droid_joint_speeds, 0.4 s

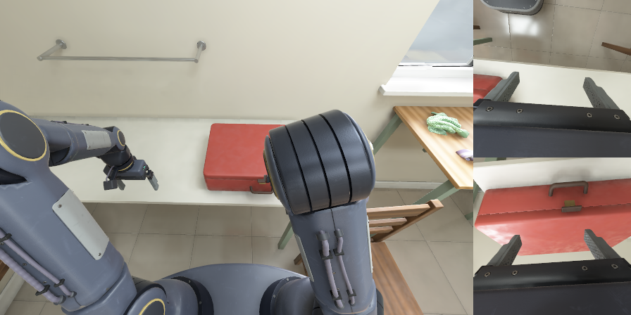R joints -61 46 -64 132 -46 -19 61, 458 -165 215, 61 1 -79, 0 100 1, 106. L joints -13 23 -37 107 -7 48 -16, 412 341 230, 0 0 -100, 1 100 0, 108. Torso joints 592. Base. Head 0 50. Camera 50 1 821, 64 0 -77, 0 -100 0

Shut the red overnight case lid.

[1.16, -0.90, 1.31, -0.19, -0.56, 1.09, -0.10, 0.04, 0.00, 0.00, 0.00, 0.00, 0.00, 0.00, 0.00, 0.02, 0.000, 0.000, 0.000, 0.000, 0.00, 0.00]
